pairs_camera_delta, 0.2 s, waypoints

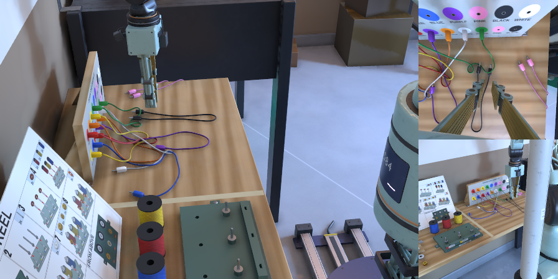R -176 -126 1471, 2 83 56, 6 -56 83, 23. Base. Camera 766, -2 -83 -56

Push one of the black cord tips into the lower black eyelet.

position x=+0 y=+7 z=+5 rotation rx=+0.1 ry=-0.1 rz=+0.0 | base forward=+0 left=+0 turn_left=+0.0
